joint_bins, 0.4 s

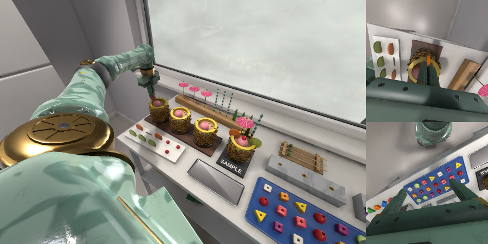R joints 108 45 -94 124 -114 108 -136, 375 -165 251, 0 1 -100, 0 100 1, 110. L joints 77 78 -73 52 121 -103 -69, 391 699 158, 2 0 -100, 96 27 2, 4. Torso joints 367. Base. Head 52 42. Camera 108 66 570, 46 58 -68, 78 -62 0

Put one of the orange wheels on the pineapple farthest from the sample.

128 128 128 128 128 128 128 255 125 127 128 126 127 133 125 42 128 128 128 128 128 128
